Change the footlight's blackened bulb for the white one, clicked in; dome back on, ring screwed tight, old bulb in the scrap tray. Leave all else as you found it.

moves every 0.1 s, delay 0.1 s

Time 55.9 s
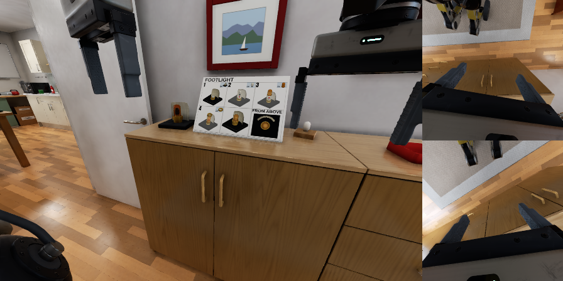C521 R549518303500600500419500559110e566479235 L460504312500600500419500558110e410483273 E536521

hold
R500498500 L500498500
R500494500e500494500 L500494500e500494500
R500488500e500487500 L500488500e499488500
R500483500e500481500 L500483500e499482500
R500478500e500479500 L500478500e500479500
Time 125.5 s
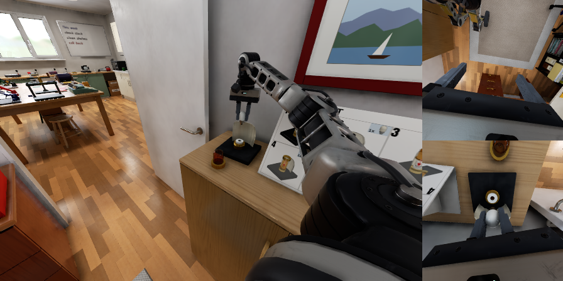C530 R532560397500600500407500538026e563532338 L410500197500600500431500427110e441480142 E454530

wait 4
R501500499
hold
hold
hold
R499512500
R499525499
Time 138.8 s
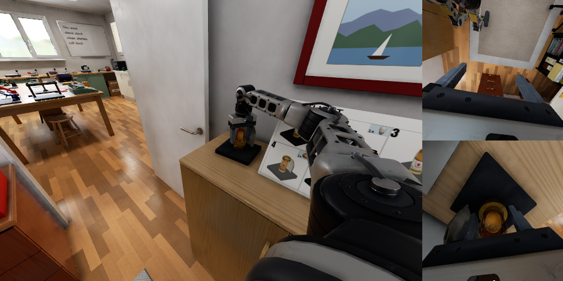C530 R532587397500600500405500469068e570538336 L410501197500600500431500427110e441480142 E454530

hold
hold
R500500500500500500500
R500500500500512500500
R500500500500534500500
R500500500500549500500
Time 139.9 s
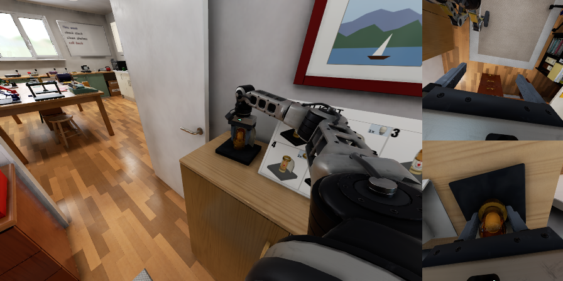C530 R532587397500600500424500565059e569539336 L410501197500600500431500427110e441480142 E454530

R501500500500556501500
R501500500500555501500
R502500500500555500500
R502500499500555500500e503498499
R502500499500555500500
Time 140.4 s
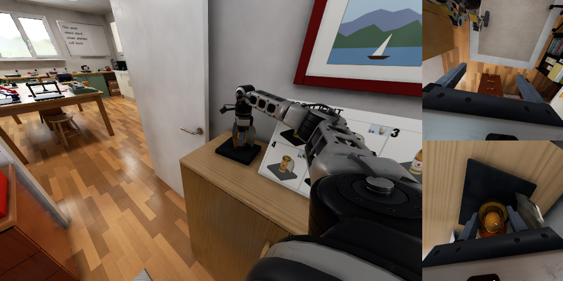C530 R532587397500600500516500599059e569540336 L410501197500600500431500427110e441480142 E454530

R501500499499555500500
R501500499499556500500
R501500498499556500500
R501500498499555501500
R501500498499555501500
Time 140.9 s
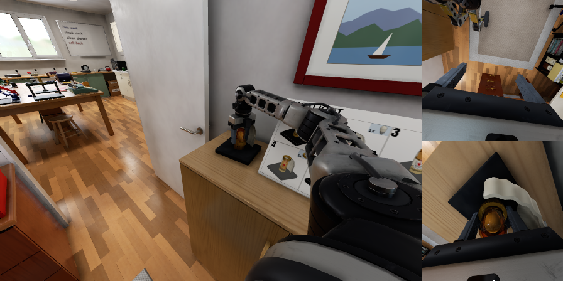C530 R532586397500600501592500538059e569539336 L410500197500600500431500427110e441480142 E454530

R501500498499555501500
R500500498499555502500
R500500498499555502500e503496499
R500500498500555502500
R500500498500555502500
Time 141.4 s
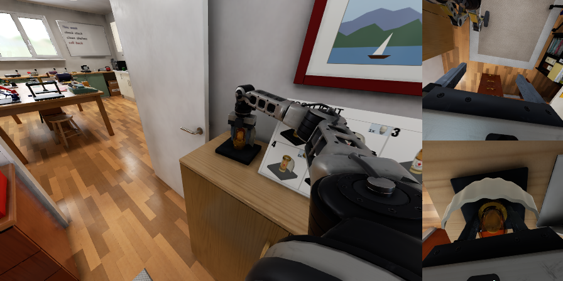C530 R532586397501600500581499442059e569539336 L410500197500600500431500427110e441480142 E454530

R500500499500555501500
R500500499500555501500
R500500499500555501500
R499500499500555501500
R499500499500555501500
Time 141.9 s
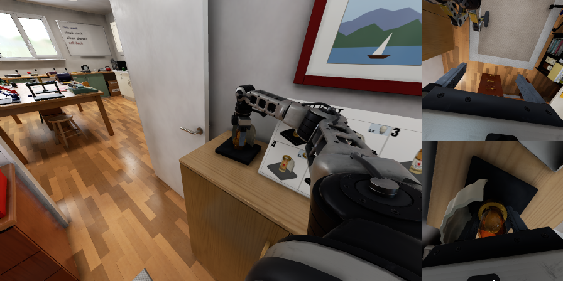C530 R532587397500600500493500400059e569539336 L410500197500600500431500427110e441480142 E454530

R500500499500543500500
R500499500500522500500
hold
hold
hold
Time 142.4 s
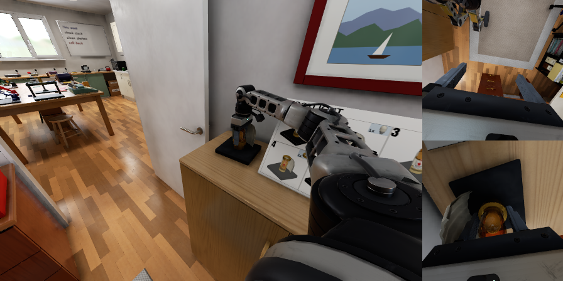C530 R532587397500600500438500421059e570539335 L410500197500600500431500427110e441480142 E454530

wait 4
R500499500500500500510
hold
hold
hold
R500500500500488500500
R500500500500466500500
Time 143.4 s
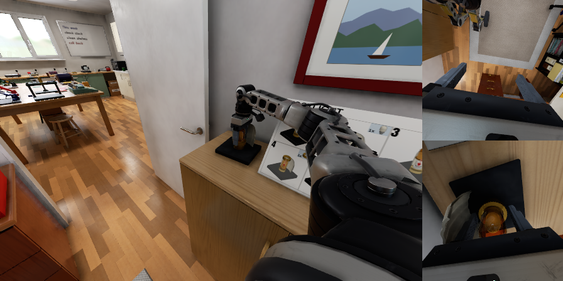C530 R532586397500600500438500421069e569539336 L410500197500600500431500427110e441480142 E454530

R500500500500450500500
R500500500500446500500
R500500500500445499500
R500500499501445499500
R500500499501445500500
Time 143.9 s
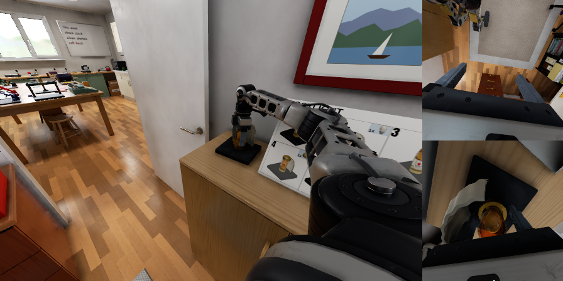C530 R532586397500600500516500401069e569539336 L410500197500600500431500427110e441480142 E454530

R500500500500445500500
R500500501500445500500
R500500500501445500500
R500500500501445500500
R500500500500445499500e500497500
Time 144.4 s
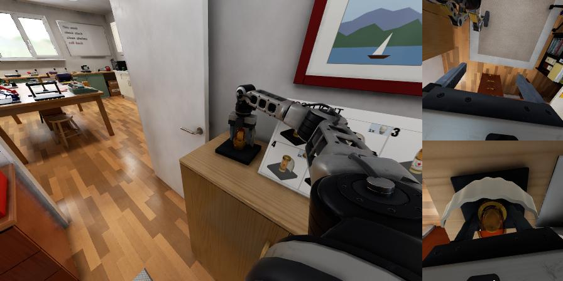C530 R532586397499600500592501462069e570539335 L410500197500600500431500427110e441480142 E454530

R500500500500445499500
R500500500501445500500
R500500500501445500500
R500500500500445500500
R500500500500445499500
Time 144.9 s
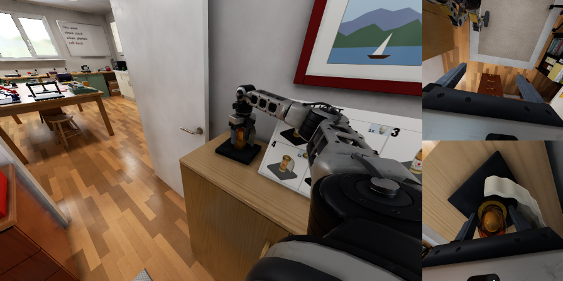C530 R532586397500600500581500558069e570539335 L410500197500600500431500427110e441480142 E454530

R500500500500445499500
R500500500500444500500
R500500500500445500500
R500500500501445500500
R500500500501445500500
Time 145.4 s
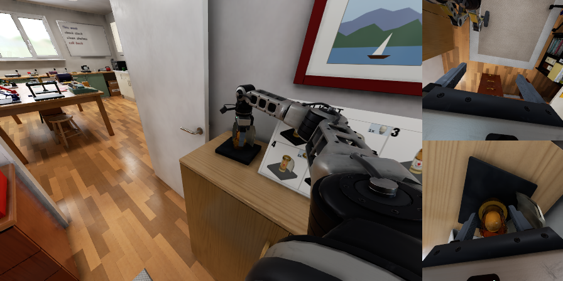C530 R532586397500600500493500600069e569539336 L410500197500600500431500427110e441480142 E454530

R500500500500445500500
R500500501500445499500
R500500500500445499500
R500500500500445500500e501496500
R500500500500445500500
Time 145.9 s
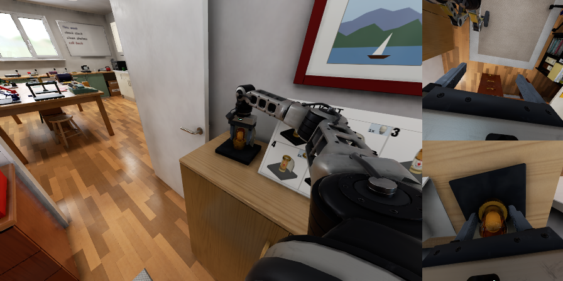C530 R532586397500600500412500547069e569539336 L410500197500600500431500427110e441480142 E454530

R500500500501445500500
R500500500500457500500
R500500500500478500500
hold
hold
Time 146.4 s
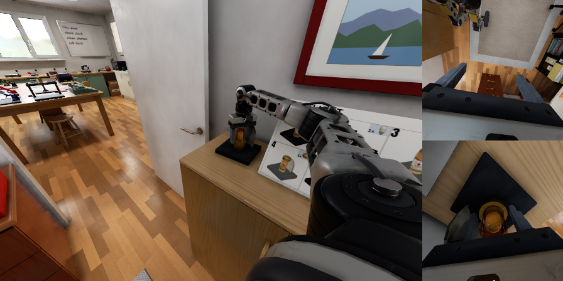C530 R532586397499600500405499469069e570538336 L410501197500600500431500427110e441480142 E454530

R500500500500501500476
hold
hold
hold
R500500500500512500500
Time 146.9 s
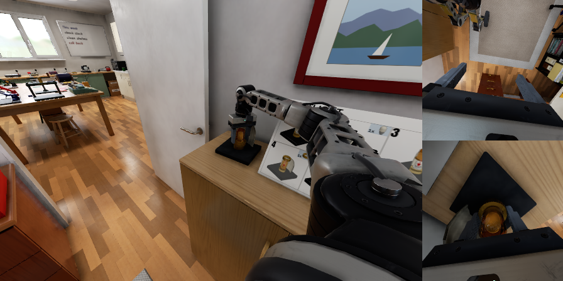C530 R532587397499600500405499469058e570538335 L410501197500600500431500427110e441480142 E454530

R500500500500534500500
R501500500499549500500
R501500500499554500500
R501500500500555500500
R501500500500555500500
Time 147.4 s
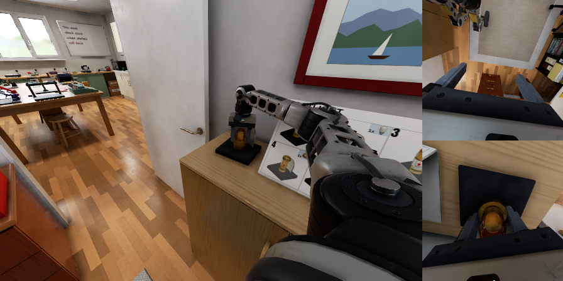C530 R532587397500600500405500530058e570539336 L410501197500600500431500427110e441480142 E454530

R501500500500555500500
R501500500500556501500
R501500500500556501500
R501500500500555501500
R501500500500555500500
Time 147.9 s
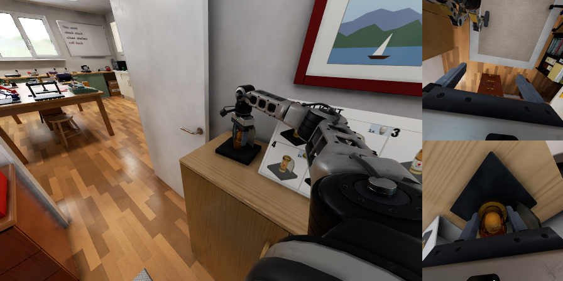C530 R532587397500600500476500597058e569539336 L410501197500600500431500427110e441480142 E454530

R501500499500555500500
R501500499500555500500e502497500
R501500499499555500500
R501500499499555501500
R501500499499555501500
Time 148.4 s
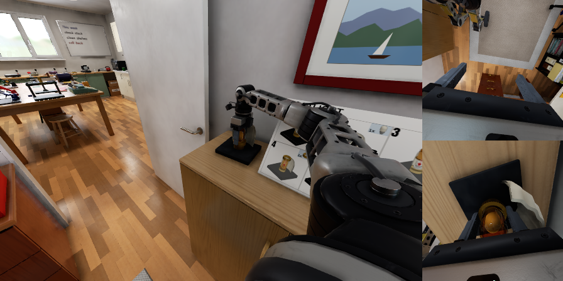C530 R532586397500600500569500572058e569538336 L410500197500600500431500427110e441480142 E454530

R501500499499556501500
R501500499499556501500
R501500499499555501500
R501500499499555502500
R500500499499555502500
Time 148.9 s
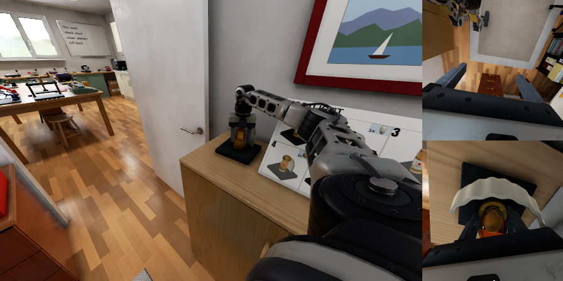C530 R532587397501600501598499479058e569539336 L410500197500600500431500427110e441480142 E454530

R500500499500555502500
R500500499500555501500
R500500499500555501500
R500500499500555501500e503496499
R500500499500555501500
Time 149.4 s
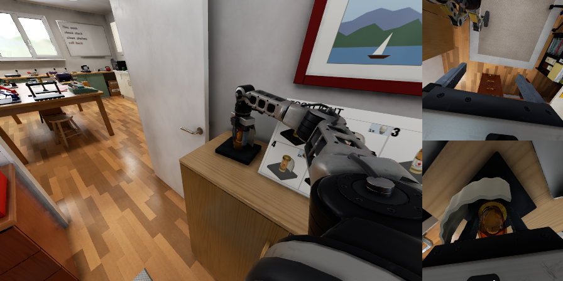C530 R532587397501600500533500406058e569540336 L410500197500600500431500427110e441480142 E454530

R500500499500555501500
R500500499500555501500
R500500500500543501500
R500500500500522500500
hold
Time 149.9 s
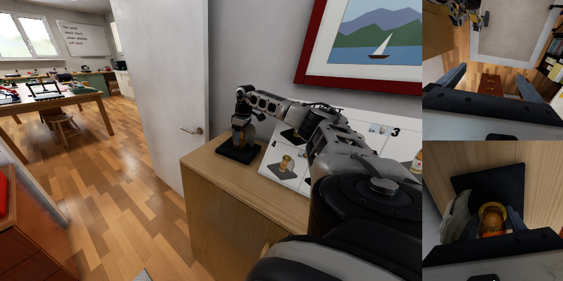C530 R532587397500600500443500418058e569539336 L410500197500600500431500427110e441480142 E454530

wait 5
R500501500
hold
hold
R500501500500500500510
hold
hold
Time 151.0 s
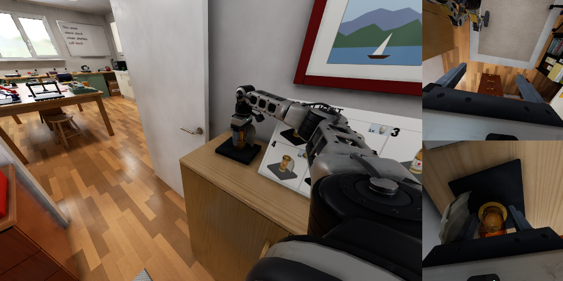C530 R532587397500600500438500421068e569539336 L410500197500600500431500427110e441480142 E454530

hold
R500499500500488500500
R500500500500466500500
R500500500501450500500
R500500500501446500500
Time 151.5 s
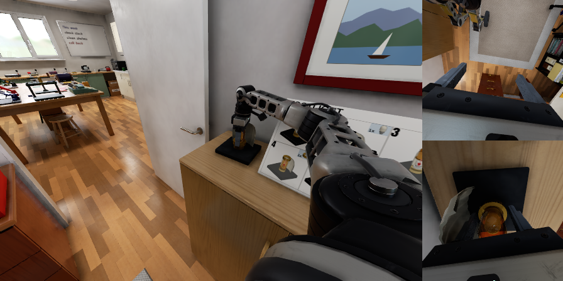C530 R532587397500600500466500406068e569539336 L410500197500600500431500427110e441480142 E454530

R500500500500445499500
R500500500500445499500
R500500500500445500500
R500500500501445500500
R500500500501445500500
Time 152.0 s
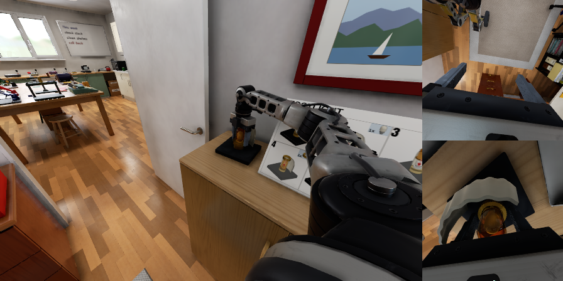C530 R532587397500600500562500422068e569539336 L410500197500600500431500427110e441480142 E454530

R500500500500445500500
R500500500500445499500
R500500500501445499500
R500500500501445500500
R500500500500445500500
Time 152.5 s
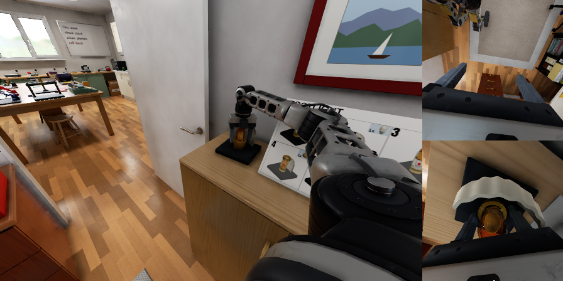C530 R532587397500600500599500511068e570539336 L410500197500600500431500427110e441480142 E454530

R500500500500445500500
R500500500500445500500e501496500
R500500500500445499500
R500499500501445499500
R500500500500445500500
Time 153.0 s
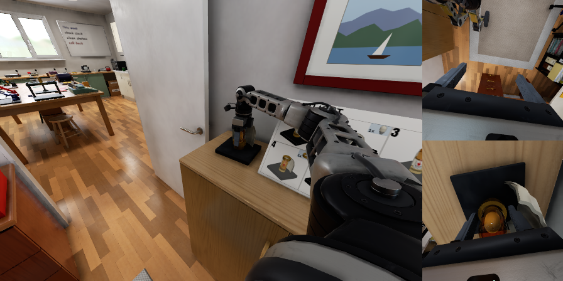C530 R532587397500600500543500590068e569538336 L410500197500600500431500427110e441480142 E454530

R500500500500445500500
R500500500500445500500
R500500500501445500500
R501500500500445500500
R500500500500444499500
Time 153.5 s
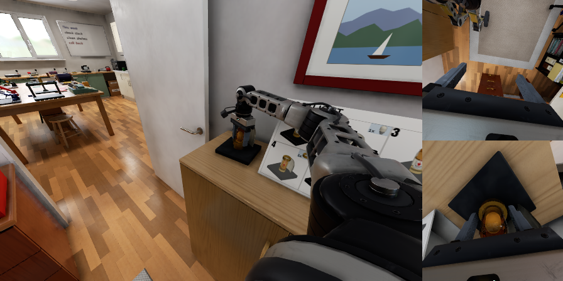C530 R532587397499600500446499584068e570539335 L410500197500600500431500427110e441480142 E454530

R500500500500445499500
R499500500500445500500
R500500500500445500500
R500500500501445500500
R500500500501457500500
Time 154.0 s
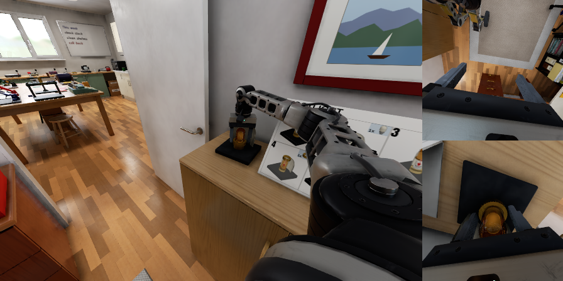C530 R532587397500600500400500498068e569539336 L410500197500600500431500427110e441480142 E454530

R500500500500478500500
hold
hold
R500500500500501500477
hold
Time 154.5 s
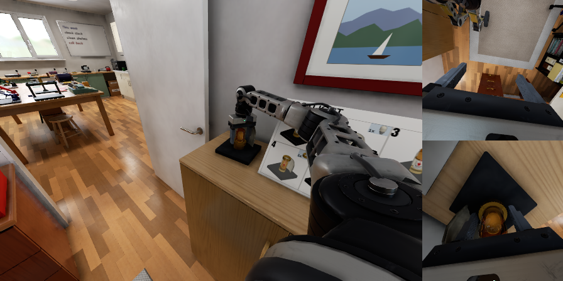C530 R532587397499600500405499469068e570539335 L410500197500600500431500427110e441480142 E454530

hold
hold
R500500500500512500500
R500500500500534500500
R500500500500549500500
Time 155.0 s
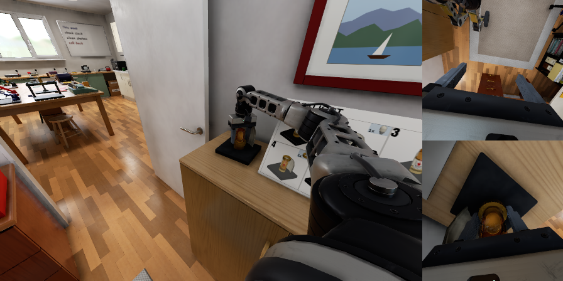C530 R532587397499600500402499482059e570539336 L410500197500600500431500427110e441480142 E454530

R501500500500554500500e501498500
R501500500499555500500
R501500500499556500500
R501500500500555500500
R501500500500555500500
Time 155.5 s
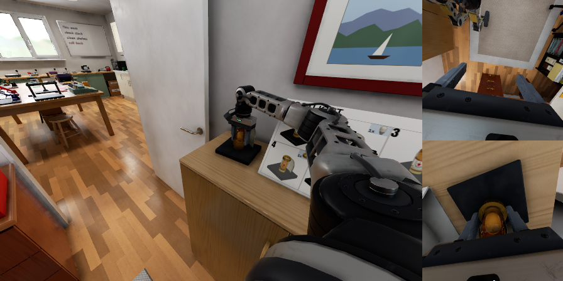C530 R532587397500600500432500573059e570539336 L410501197500600500431500427110e441480142 E454530

R501500500500555500500
R501500500500555500500
R502500499500555501500
R502500499500556501500
R502500499499556500500e501497500
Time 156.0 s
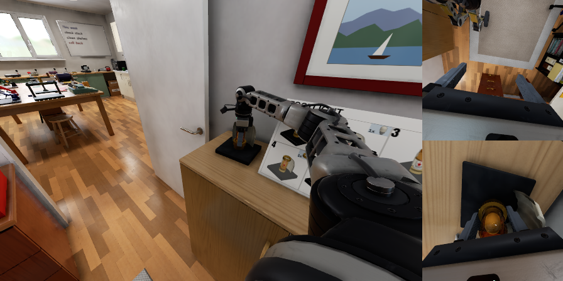C530 R532587397499600501525500597059e570539335 L410501197500600500431500427110e441480142 E454530

R502500499499555500500
R501500499499555500500
R501500498499555501500
R501500498499555501500
R501500498498555501500
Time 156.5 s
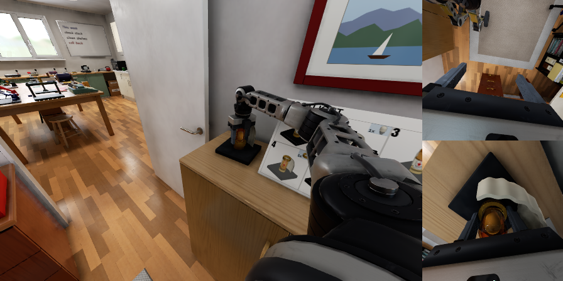C530 R532587397500600502596499529059e570539335 L410501197500600500431500427110e441480142 E454530

R501500498498556502500
R501500498499556502500
R500500498500555502500
R500500498500555502500
R500500498500555502500
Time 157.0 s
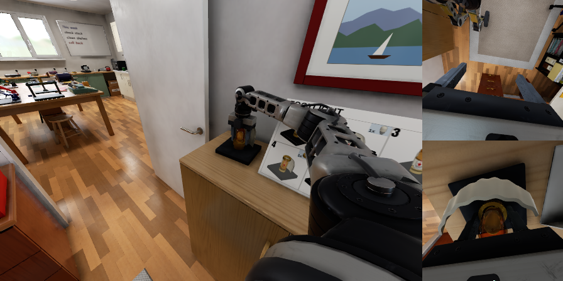C530 R532587397501600500575499434059e569539336 L410501197500600500431500427110e441480142 E454530

R500500499500555502500
R500500499500555501500
R500500499500555501500
R500500499500555501500e502498500
R500500499500555500500
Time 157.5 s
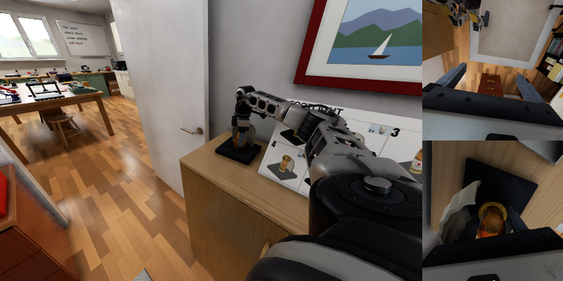C530 R532587397500600500483500401059e569540336 L410501197500600500431500427110e441480142 E454530

R500500499500543500500
R500500500500521500500
R500500500500506500500
hold
hold
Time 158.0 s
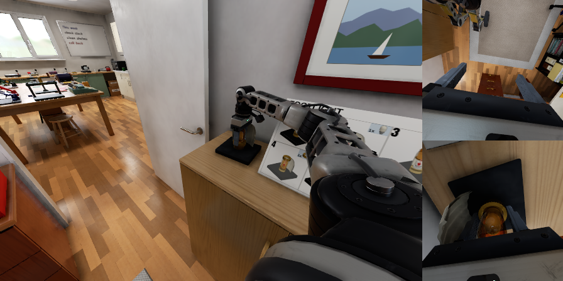C530 R532587397500600500438500421059e570539336 L410500197500600500431500427110e441480142 E454530

R500500500500500500510
hold
hold
hold
R500500500500488500500
R500500500500466500500
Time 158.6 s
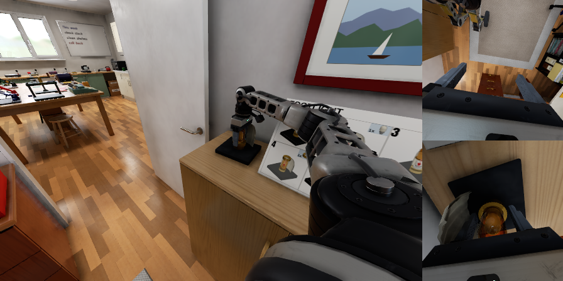C530 R532587397500600500438500421069e570539335 L410500197500600500431500427110e441480142 E454530

R500500500500451500500
R500500500500446500500
R500500500501445500500
R499500500501445500500
R500500500501445499500
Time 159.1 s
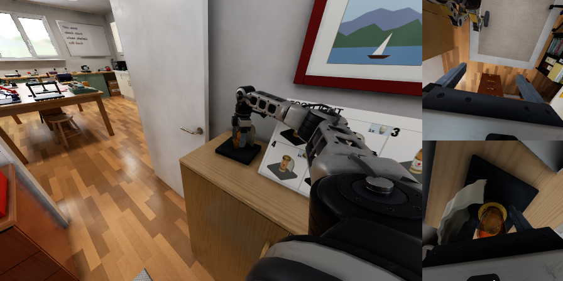C530 R532587397499600500516500401069e570540335 L410500197500600500431500427110e441480142 E454530

R500500500500445499500
R500500500500445499500e501495500
R500500500500445500500
R500499500500445500500
R500500500500445500500
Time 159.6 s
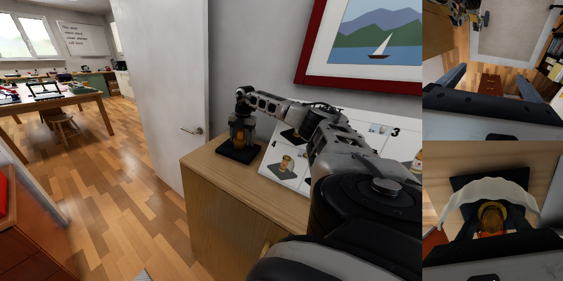C530 R532587397500600500592500461069e570538336 L410500197500600500431500427110e441480142 E454530

R500500500501445500500
R500500500501445500500
R500500500500458500500
R500500500500479500500
hold
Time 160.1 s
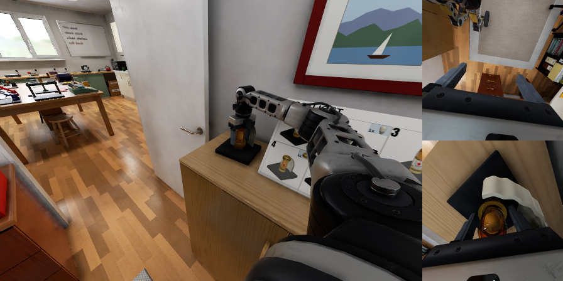C530 R532587397499600500585500552069e570539336 L410500197500600500431500427110e441480142 E454530

hold
R500500500500501500476
hold
R500500500500500500500
hold
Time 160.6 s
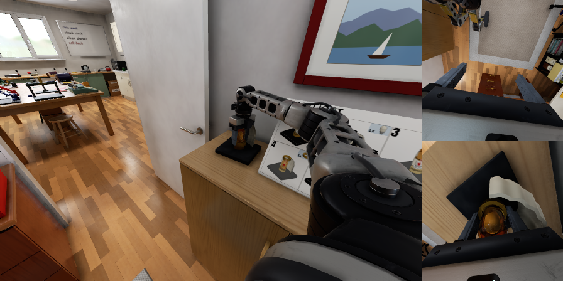C530 R532587397499600500583500556058e570539335 L410500197500600500431500427110e441480142 E454530

R500500500500510500500
R500500500500530500500
R500500500500543500500
R500500500499548500500
R500500500499548500500
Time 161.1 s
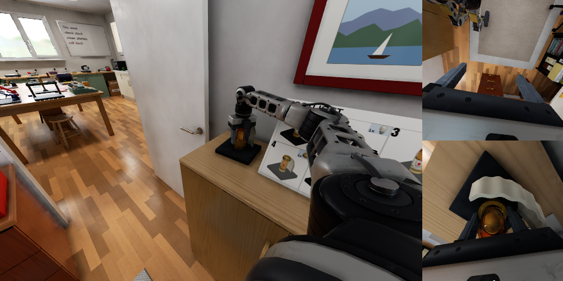C530 R532587397500600500597500523058e570539335 L410500197500600500431500427110e441480142 E454530

R501500500500548501500
R501500500500548500500
R501501500500549501500
R501501500500549501500
R501501500500548501500
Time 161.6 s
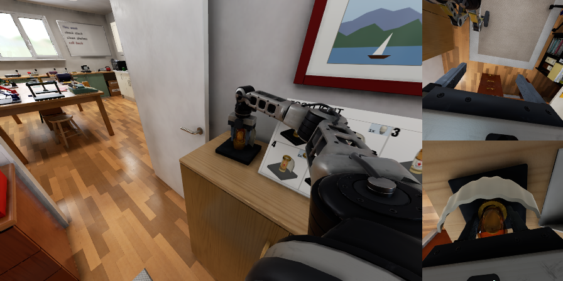C530 R532587397500600500579500439058e569539336 L410500197500600500431500427110e441480142 E454530

R501501500500540500500
R501500500500528500500
R501500500500518500500
R501500499500513500500
R501500499500512500500
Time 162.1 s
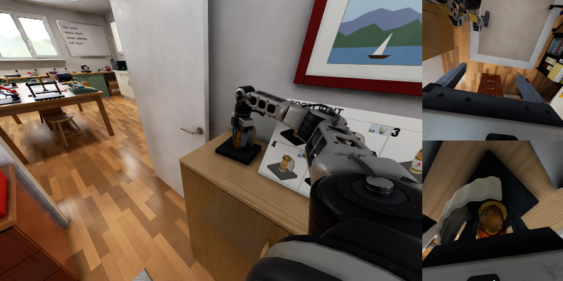C530 R532587397500600500528500404058e569540336 L410500197500600500431500427110e441480142 E454530

R501500499500513500500
R501500499500512500500
R500500500500497500500
hold
hold
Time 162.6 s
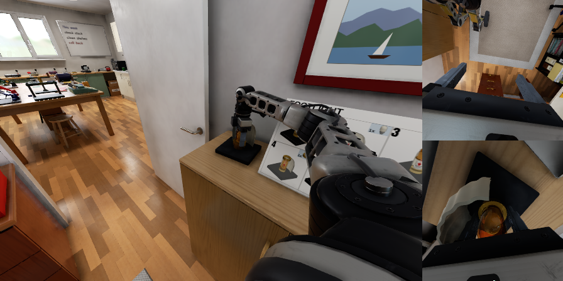C530 R532587397500600500516500401058e569540336 L410500197500600500431500427110e441480142 E454530

hold
hold
R499500499500502500500
R499500499500507500500
R499500499500510500500
R499500499500512500500
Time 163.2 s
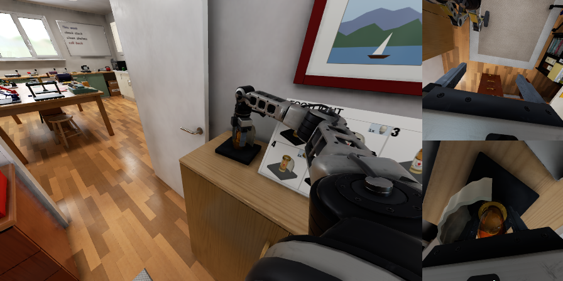C530 R532587397500600500515500401058e569540336 L410500197500600500431500427110e441480142 E454530

hold
R500500500500506501500
hold
hold
R501500500500503500510
